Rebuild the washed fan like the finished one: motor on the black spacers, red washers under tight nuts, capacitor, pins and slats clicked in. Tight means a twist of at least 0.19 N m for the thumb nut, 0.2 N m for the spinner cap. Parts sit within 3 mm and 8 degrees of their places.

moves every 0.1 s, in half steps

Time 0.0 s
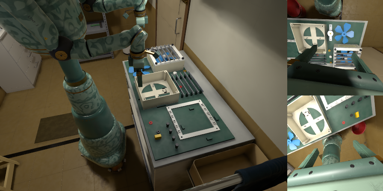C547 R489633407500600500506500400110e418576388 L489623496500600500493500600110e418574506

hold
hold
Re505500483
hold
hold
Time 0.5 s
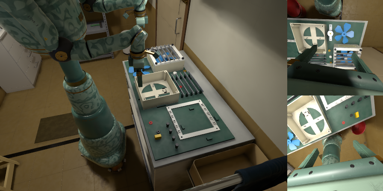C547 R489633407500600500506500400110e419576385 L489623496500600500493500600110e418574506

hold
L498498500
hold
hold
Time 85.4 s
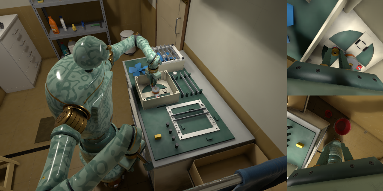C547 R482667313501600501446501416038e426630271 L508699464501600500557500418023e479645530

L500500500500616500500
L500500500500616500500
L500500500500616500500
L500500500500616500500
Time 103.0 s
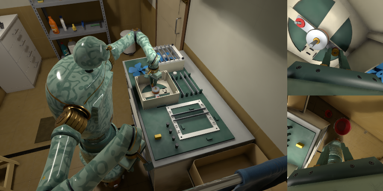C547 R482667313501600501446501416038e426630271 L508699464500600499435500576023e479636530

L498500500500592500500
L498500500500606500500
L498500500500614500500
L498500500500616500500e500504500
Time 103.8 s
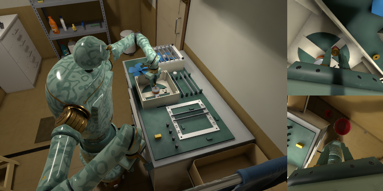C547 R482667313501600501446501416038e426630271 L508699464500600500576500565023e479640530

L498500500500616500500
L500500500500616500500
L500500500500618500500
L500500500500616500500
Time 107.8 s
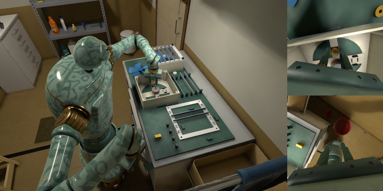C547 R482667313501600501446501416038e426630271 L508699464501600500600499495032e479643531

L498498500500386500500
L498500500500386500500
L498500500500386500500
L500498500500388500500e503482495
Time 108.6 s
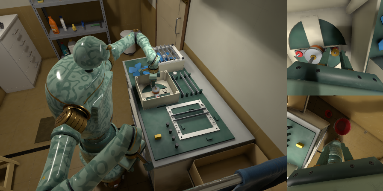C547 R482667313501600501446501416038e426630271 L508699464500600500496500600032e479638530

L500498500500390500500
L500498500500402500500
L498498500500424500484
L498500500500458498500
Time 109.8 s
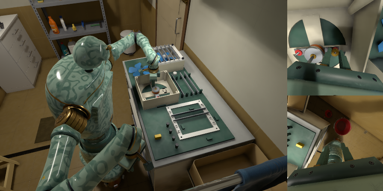C547 R482667313501600501446501416038e426630271 L508699464500600500514500599024e479638530

L500500500500620500500
L500500500500618500500e500504500
L500500500500618500500
L500500500500620500500
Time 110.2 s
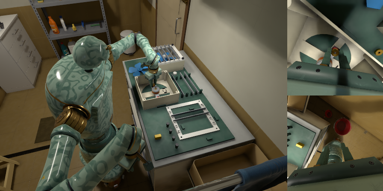C547 R482667313501600501446501416038e426630271 L508699464501600500584500554024e479640530

L500500500500620500500
L500500500500618500500
L500500500500618500500
L500500500500620500500
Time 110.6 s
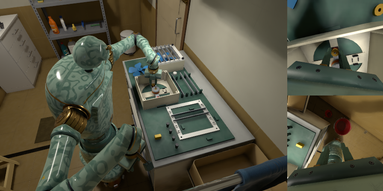C547 R482667313501600501446501416038e426630271 L508699464501600500596499471024e479643531

L500500500500620500500
L500500500500620500500
L500500500500614500500
L500500498500604500500
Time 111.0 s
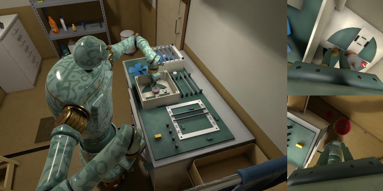C547 R482667313501600501446501416038e426630271 L508699464501600499542499409024e478646531

L500500498500580500500
L500500498500542500500
L500500500500514500500
hold
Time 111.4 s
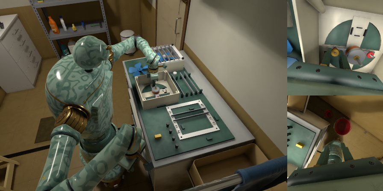C547 R482667313501600501446501416038e426630271 L508699464501600499516499401024e478647531

hold
L500500498500536500500
L500500498500566500500
L500500498500554500500
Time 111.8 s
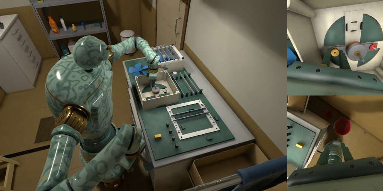C547 R482667313501600500446501416038e426630271 L508699464501600499487499401024e478648531

hold
hold
hold
L500500498500536500500e502496500
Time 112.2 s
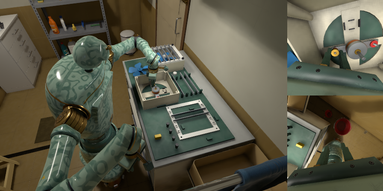C547 R482667313501600500446501416038e426630271 L508699464501600499481499402024e478648531

L500500498500568500500
L500500498500554500500
hold
hold
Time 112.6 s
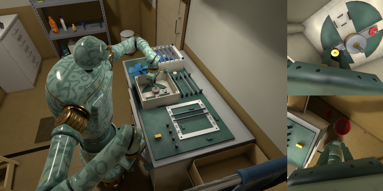C547 R482667313501600500446501416038e426630271 L508699464500600499452500412024e478648530

hold
L500500498500522498500
L500500498500538498500
L500500498500530500500
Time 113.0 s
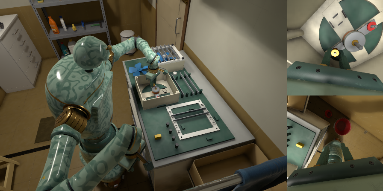C547 R482667313501600501446501416038e426630271 L508699464501600499439500421024e478648531

hold
hold
L498500500500518500500
L498500500500532500500
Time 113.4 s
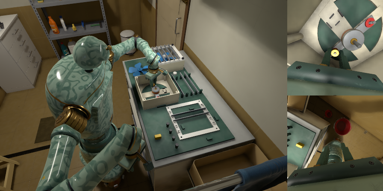C547 R482667313501600501446501416038e426630271 L508699464501600500431500427024e478649530

L498500500500526500500
hold
L500500498500502500490
hold
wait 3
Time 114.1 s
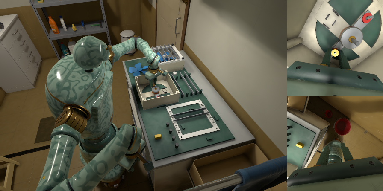C547 R482667313501600500446501416038e426630271 L508699464500600500426500433023e478649530

L500500498500508498500
L500500498500514498500
L498500500498510500500
L498500500
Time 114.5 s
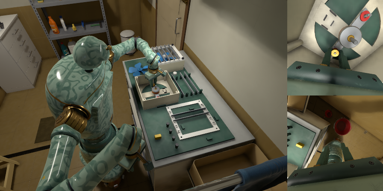C547 R482667313501600501446501416038e426630271 L508699464501600499422500438023e478649530

hold
L498500500500500500500
L498500500500502500500
L498500500500508500500
L498500500500514500500
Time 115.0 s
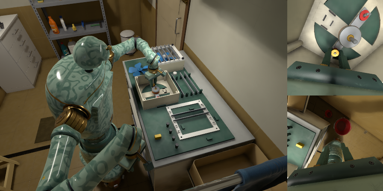C547 R482667313501600501446501416038e426630271 L508699464501600499420500440023e478650530

hold
hold
hold
L500500498500510500500
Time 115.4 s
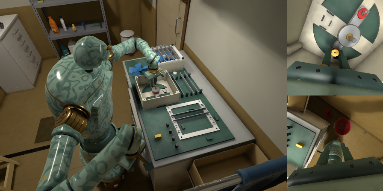C547 R482667313501600501446501416038e426630271 L508699464501600499418500443022e478650531

L500500498500516500500
L500500498500512500500
hold
hold
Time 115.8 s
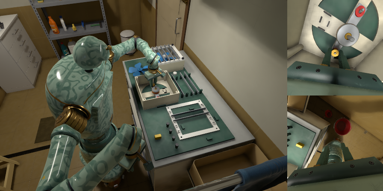C547 R482667313501600501446501416038e426630271 L508699464501600499414500449022e478650530

L498500500500502500510
L498500500500502500509
L500498500
L500498500
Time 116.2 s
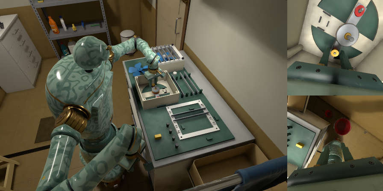C547 R482667313501600501446501416038e426630271 L508699464501600499414500450031e478650530

L500490500
L500476500
L500460502500490500500
L500452502500470500500
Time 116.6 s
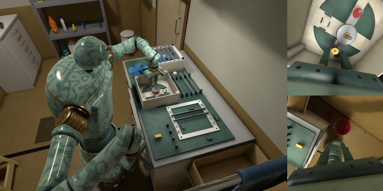C547 R482667313501600501446501416038e426630271 L508695464501600499415500448031e479648530

L505450507500448500503
L510452512500426500500
L518456521500414500500
L523462526500410500500
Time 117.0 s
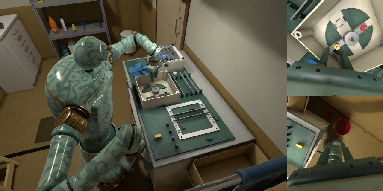C547 R482667313501600501446501416038e426630271 L510685467501600499449500414034e478642531

L528466532500410500500
L530472535500410500500
L531478537500410500503
L533482537500410500500
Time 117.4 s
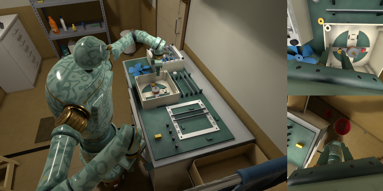C547 R482667313501600501446501416038e426630271 L517679474501600499513499401037e476637533

L535488539502410500500
L535492539502412500500
L535496539500412498500
L535500541500410498500
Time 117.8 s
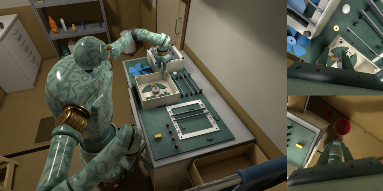C547 R482667313501600501446501416038e426630271 L524677482501600500570499429037e475636533

L533506541500410500500
L533514537500410500500
L530524533500410500500
L525532528500410500500e500496500
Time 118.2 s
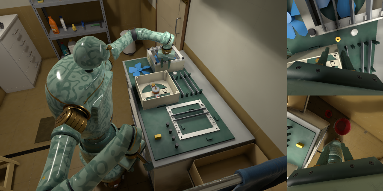C547 R482667313501600501446501416038e426630271 L531680490500600500599500487037e474636533

L516538522500418500500
L508540513502432498500
L503540506502456498500
L500538502500480500500
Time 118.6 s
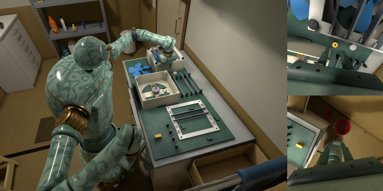C547 R482667313501600501446501416038e426630271 L534689493501600500593499536037e474636533

L498528500
L498514500
hold
hold
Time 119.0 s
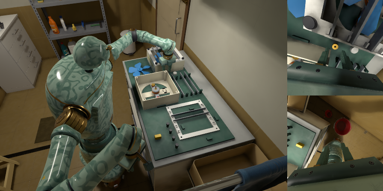C547 R482667313501600501446501416038e426630271 L534693493500600500593500538037e474638534

L500508500
L500522500
L500536500
L500542498
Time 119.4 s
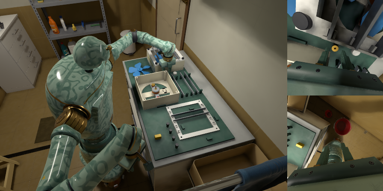C547 R482667313501600501446501416038e426630271 L534698493500600500593500538037e474639533

L500538498
L500528500
L498514500
hold
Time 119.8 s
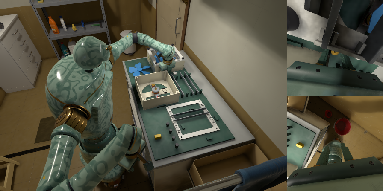C547 R482667313501600501446501416038e426630271 L534703493500600500593500537037e475641533

hold
L500498500500500498482
hold
hold
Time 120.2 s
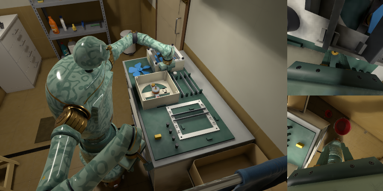C547 R482667313501600501446501416038e426630271 L534703493501600500593499537023e474641533

hold
hold
L498500500500500500495
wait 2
L500482500
L500460500
L500424500
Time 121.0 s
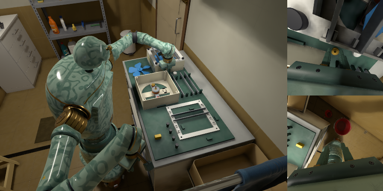C547 R482667313501600501446501416038e426630271 L534698493501600500593499537023e474640534

L498396498500498500500
L497388494500486500500
L496398487500470502500
L490418463500458502500
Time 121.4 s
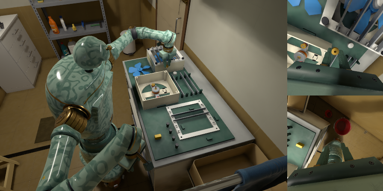C547 R482667313501600500446501416038e426630271 L533676491501600499586499550023e475633533

L481438436500450500500
Re500502500 L469468406500438500500e526456473
L462496385500430500500
L458520375500424500500
